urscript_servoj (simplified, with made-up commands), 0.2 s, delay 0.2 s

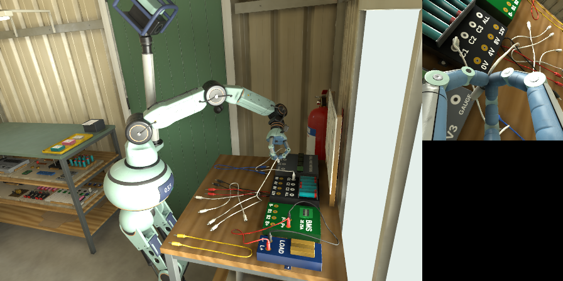R joints -31 61 55 -47 90 -139, 575 151 108, 6 -78 -62, -100 -8 0, 1, tips 0 -15 133, 5 0 135, -5 1 134. Torso joints 299. Base. Camera 714 -1019 711, -33 86 -39, 94 32 -9
servoj([-0.5421, 1.0677, 0.9562, -0.8284, 1.5689, -2.4183])
rq_move(254)
set_thumb([0.000, -0.015, 0.133])
set_index([0.005, 0.000, 0.135])
set_middle([-0.005, 0.001, 0.134])
set_torso([0.299])
set_base([0.000, 0.000, 0.0000])

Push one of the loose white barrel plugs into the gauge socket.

servoj([-0.5419, 1.1193, 0.8921, -0.8426, 1.5623, -2.4302])
rq_move(255)
set_thumb([0.000, -0.011, 0.131])
set_index([-0.005, -0.002, 0.128])
set_middle([0.004, -0.003, 0.128])
set_base([0.000, 0.000, 0.0001])
